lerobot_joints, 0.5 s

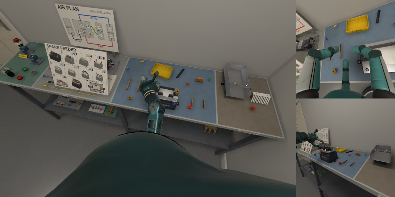R joints 18 1 102 64 -32 92, 593 -94 1035, 79 -15 -60, -59 -47 -66, 42, tips 0 -29 152, 26 15 153, -25 14 152. Torso joints 809. Base. Camera 96 -10 1688, 51 -8 -86, -16 -99 0
{"j1.pos": 17.7, "j2.pos": 1.1, "j3.pos": 101.7, "j4.pos": 63.9, "j5.pos": -32.0, "j6.pos": 91.6, "grip.pos": 28, "thumb_x.pos": 0.0, "thumb_y.pos": -28.9, "thumb_z.pos": 152.2, "index_x.pos": 25.7, "index_y.pos": 14.8, "index_z.pos": 153.0, "middle_x.pos": -25.0, "middle_y.pos": 14.5, "middle_z.pos": 152.2, "t1.pos": 808.8, "forward.pos": 0.0, "left.pos": 0.0, "turn_left.pos": 0.0}

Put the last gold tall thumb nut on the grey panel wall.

{"j1.pos": 6.5, "j2.pos": 14.1, "j3.pos": 89.1, "j4.pos": 36.1, "j5.pos": -50.9, "j6.pos": 123.3, "grip.pos": 28, "thumb_x.pos": 0.0, "thumb_y.pos": -28.3, "thumb_z.pos": 152.2, "index_x.pos": 25.5, "index_y.pos": 15.4, "index_z.pos": 153.0, "middle_x.pos": -25.2, "middle_y.pos": 14.4, "middle_z.pos": 152.0, "t1.pos": 808.7, "forward.pos": 0.1, "left.pos": 0.0, "turn_left.pos": 0.0}
